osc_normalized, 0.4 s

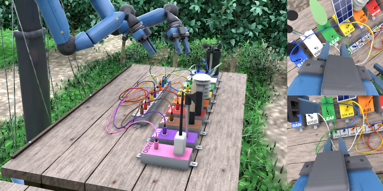R 533 22 191, 58 1 -81, 1 -100 0, 24. L 673 85 188, 41 -40 -82, -69 -72 0, 36. Base. Camera 970 -1625 582, -26 90 -34, 96 28 1

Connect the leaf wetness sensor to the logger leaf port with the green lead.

[-0.299, -0.003, 0.141, 0.000, 0.000, 0.000, 0.14, -0.306, 0.019, 0.157, 0.000, 0.000, 0.000, 0.15, 0.000, 0.000, 0.000]
